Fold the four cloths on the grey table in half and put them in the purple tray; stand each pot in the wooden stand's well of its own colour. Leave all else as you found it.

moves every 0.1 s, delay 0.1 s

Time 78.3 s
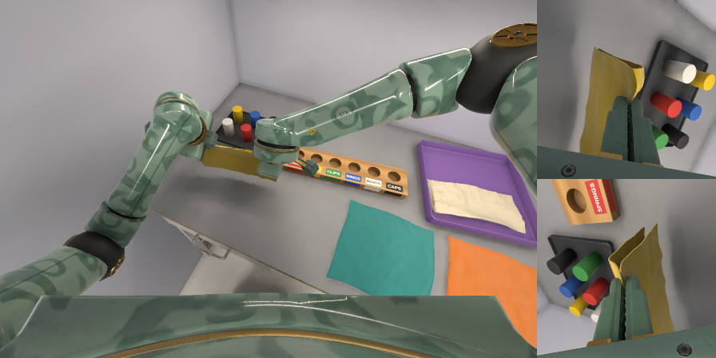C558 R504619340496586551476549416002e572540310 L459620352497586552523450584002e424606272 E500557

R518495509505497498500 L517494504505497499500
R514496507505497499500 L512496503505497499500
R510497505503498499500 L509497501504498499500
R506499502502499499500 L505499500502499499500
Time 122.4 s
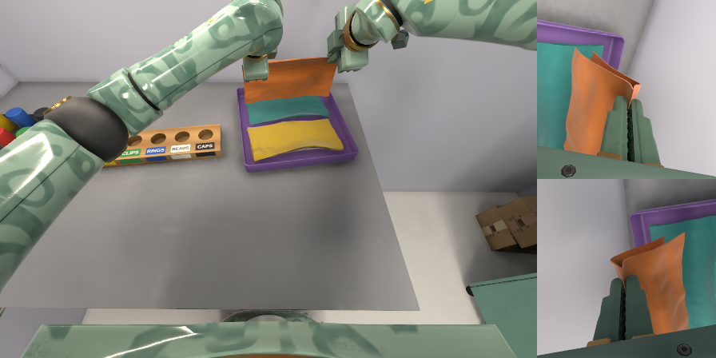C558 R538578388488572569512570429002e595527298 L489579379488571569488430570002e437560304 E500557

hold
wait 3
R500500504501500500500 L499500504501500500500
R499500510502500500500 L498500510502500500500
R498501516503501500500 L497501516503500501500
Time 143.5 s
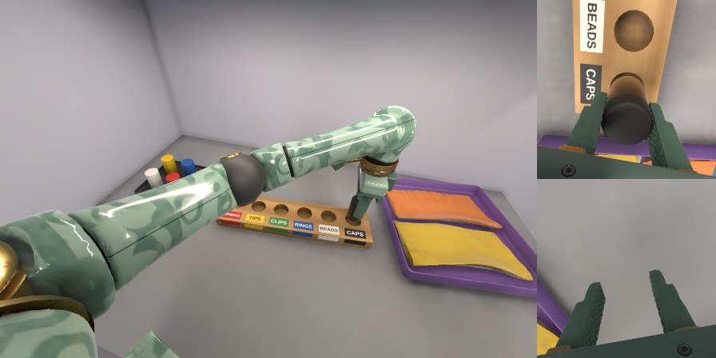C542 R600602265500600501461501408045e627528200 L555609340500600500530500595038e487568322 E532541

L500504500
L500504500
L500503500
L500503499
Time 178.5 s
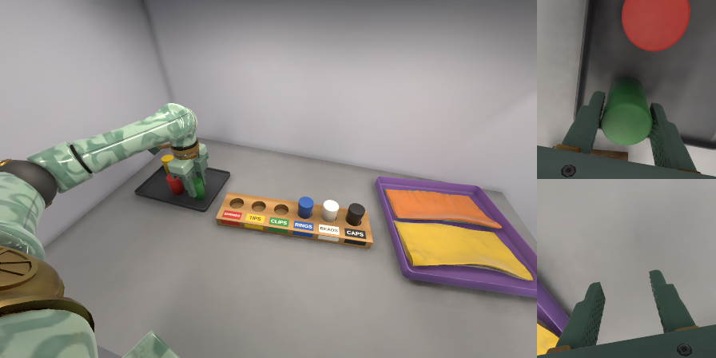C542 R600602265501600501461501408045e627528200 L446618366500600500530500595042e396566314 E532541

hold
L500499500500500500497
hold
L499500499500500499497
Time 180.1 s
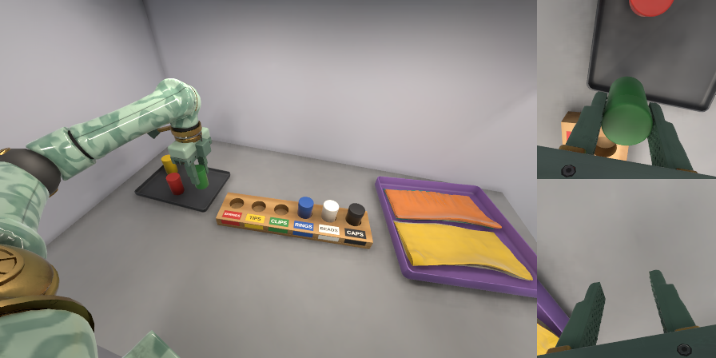C542 R600602265501600500461501408045e627528200 L455603364500600500530500595038e400563319 E532541

L540497487
L540499488
L540500488500500500500
L541500487
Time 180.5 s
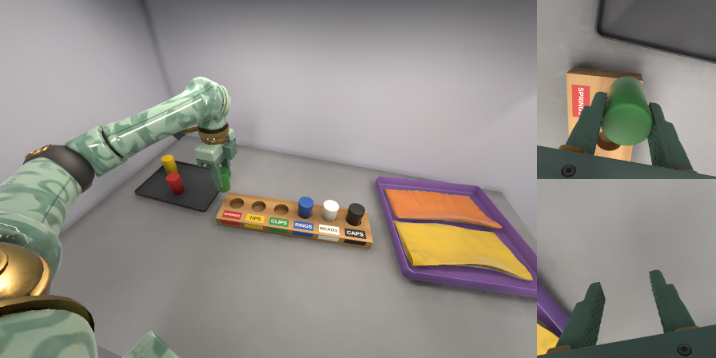C542 R600602265501600500461501408045e627528200 L473603359500600500530500595038e412566325 E532541

L541501487e531507512
L540501488e531508510
L538502488
L537502489
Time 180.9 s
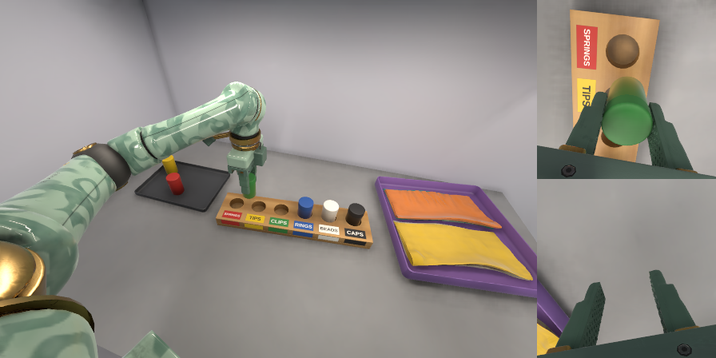C542 R600602265501600500461501408045e627528200 L491604353500600500530500595038e425568330 E532541

L533503489
L528505491
L523507493
L518508494
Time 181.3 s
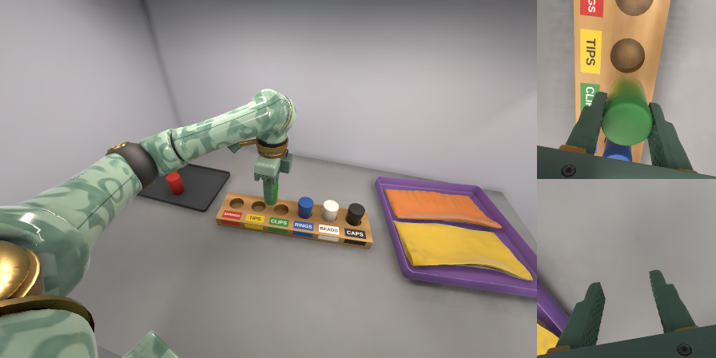C542 R600602265501600500461501408045e627528200 L504606350500600500530500595038e436570332 E532541

L513507495
L510505496
hold
hold
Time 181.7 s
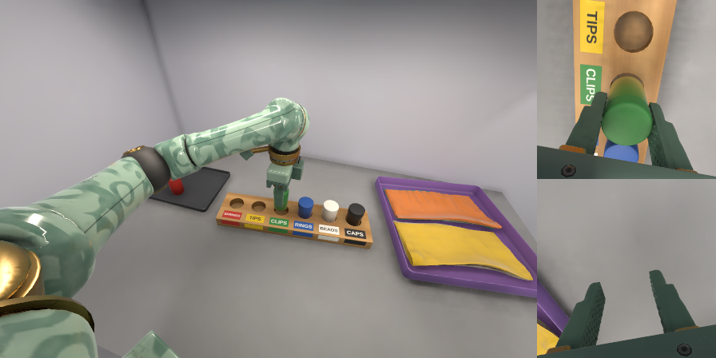C542 R600602265500600500461501408045e626528200 L508609348500600500530500595038e440571332 E532541

L500499500
hold
hold
L499501500
L499502500e501506498
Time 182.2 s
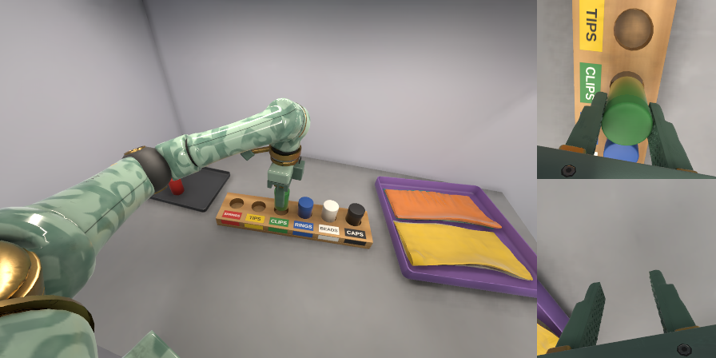C542 R600602265500600501461501408045e627528200 L509609348500600500530500595038e440571332 E532541

L500503500
L500504499
L500503499
L500503499
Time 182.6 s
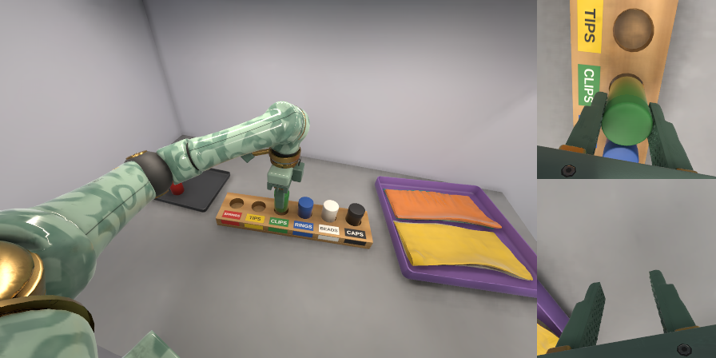C542 R600602265500600500461501408045e627528200 L508610348500600500530500595038e440574331 E532541

L500503500
L500503500
L499503499
L499504499
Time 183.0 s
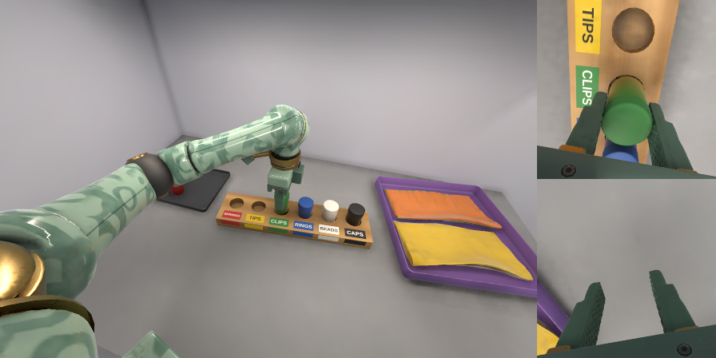C542 R600602265500600501461501408045e627528200 L508612348500600500530500595038e440575331 E532541

L500505500
L500506500
L500506499
L500505499
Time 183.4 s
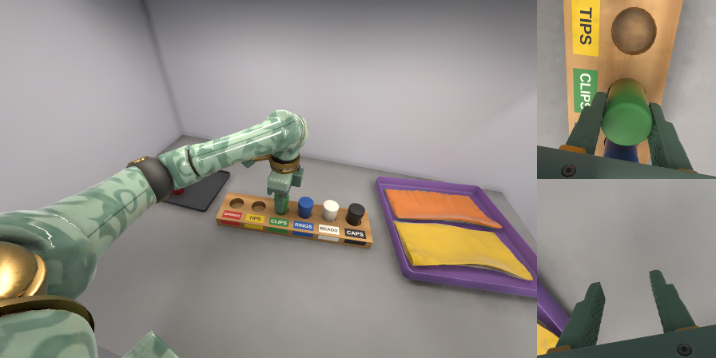C542 R600602265500600500461501408045e627528200 L509615348500600500530500595038e440577330 E532541

L500504500
L499502500
L499501500
hold
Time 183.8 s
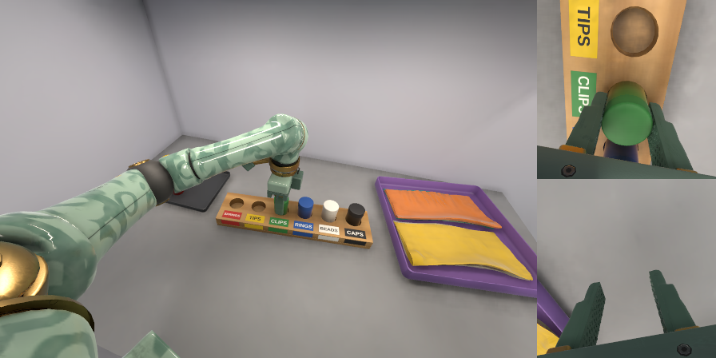C542 R600602265500600501461501408045e627528200 L508616348500600500530500595038e440577329 E532541

hold
L500499499
L500499499500500500509
hold
L500498500500500500507
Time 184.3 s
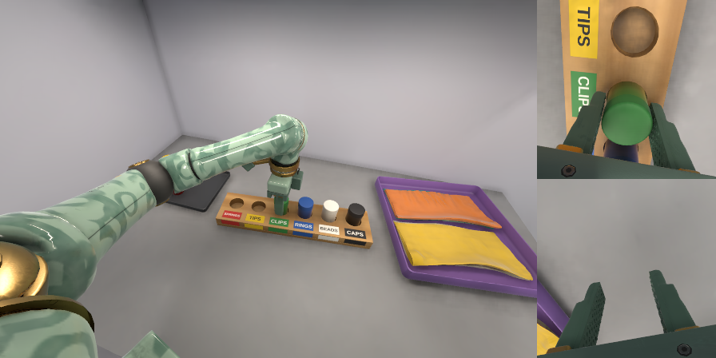C542 R600602265500600501461501408045e627528200 L508616348500600500530500595047e440577330 E532541

L500497500
L500496499
L499493499
L499490500
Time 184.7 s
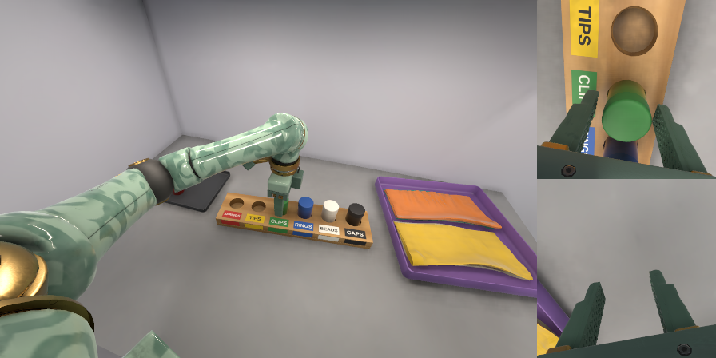C542 R600602265500600500461501408045e627528200 L509615348500600500530500595054e440576330 E532541

L500487500
L500483500
L497479501
L493477503
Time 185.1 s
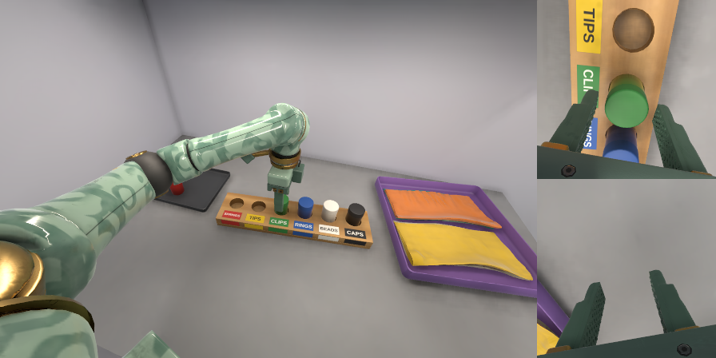C542 R600602265500600500461501408045e627528200 L508609348500600500530500595054e440571332 E532541

L485479507
L478482511
L471488514e478494498
L467492516e476498496
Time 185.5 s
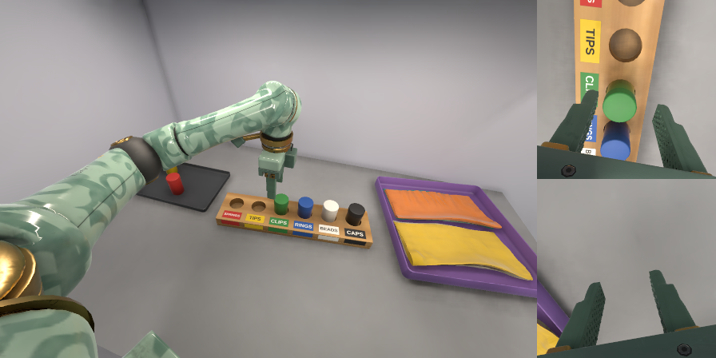C542 R600602265500600501461501408045e627528200 L501600352500600500530500595054e433566333 E532541

L465496517
L465499518
L465500517
L465500517
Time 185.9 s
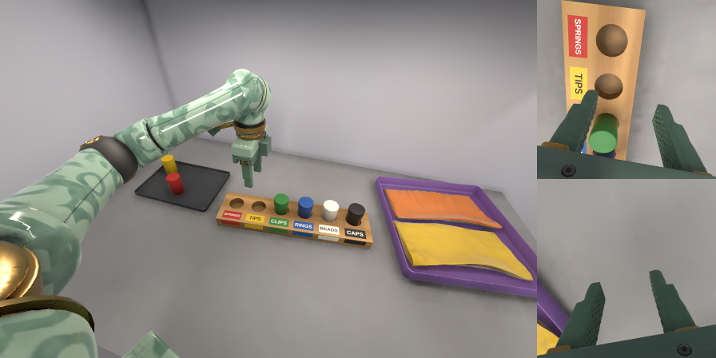C542 R600602265500600501461501408045e627528200 L486599360501600500530500595054e422565330 E532541

L465499518
L464500518e482501492
L465500517e484502492
L465500517
